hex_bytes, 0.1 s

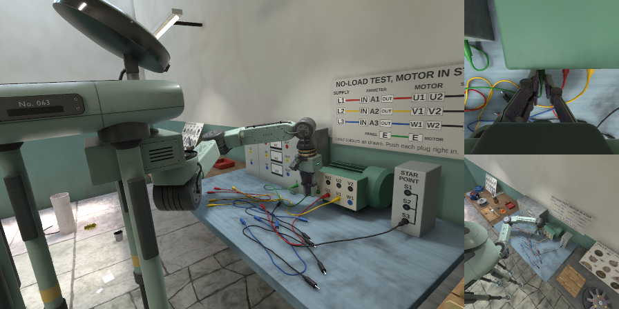R 269 369 864, 9 99 6, 51 0 -86, 11. Base. Camera 437, -2 23 97, 100 8 0

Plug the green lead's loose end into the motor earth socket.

831803808800800800FFC800800800
